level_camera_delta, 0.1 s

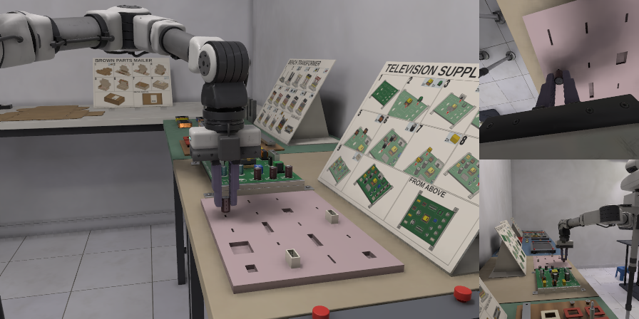R -24 235 644, 0 100 0, 98 0 22, 14. Base. Camera 279, 0 25 97, 100 0 0

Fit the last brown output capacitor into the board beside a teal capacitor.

R501464502500507500486 B500500500
